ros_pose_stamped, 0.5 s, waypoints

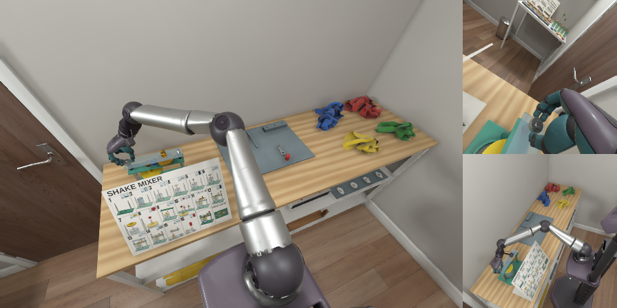R 633 344 226, 1 -2 -100, 9 100 -2, 25, tips 15 27 125, 24 67 125, 6 68 125, -10 40 66, -21 39 59. Base. Camera 17 125 833, 61 -25 -75, -37 -93 0
pose: {position: {x: 0.6335, y: 0.3439, z: 0.2260}, orientation: {x: 0.044, y: 0.999, z: -0.011, w: 0.006}}
gripper: {position: 0.0252}
thumb: {thumb_x: 0.0152, thumb_y: 0.0272, thumb_z: 0.1246}
index: {index_x: 0.0239, index_y: 0.0672, index_z: 0.1253}
middle: {middle_x: 0.0061, middle_y: 0.0676, middle_z: 0.1249}
ring: {ring_x: -0.0098, ring_y: 0.0404, ring_z: 0.0660}
little: {little_x: -0.0213, little_y: 0.0388, little_z: 0.0590}
base: {forward: 0.0000, left: 0.0000, turn_left: 0.000}

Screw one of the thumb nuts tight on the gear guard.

pose: {position: {x: 0.6335, y: 0.3430, z: 0.2255}, orientation: {x: 0.043, y: 0.999, z: -0.003, w: 0.001}}
gripper: {position: 0.0068}
thumb: {thumb_x: 0.0155, thumb_y: 0.0352, thumb_z: 0.1228}
index: {index_x: 0.0230, index_y: 0.0624, index_z: 0.1248}
middle: {middle_x: 0.0060, middle_y: 0.0632, middle_z: 0.1247}
ring: {ring_x: -0.0099, ring_y: 0.0404, ring_z: 0.0651}
little: {little_x: -0.0211, little_y: 0.0388, little_z: 0.0593}
base: {forward: 0.0000, left: -0.0001, turn_left: 0.000}
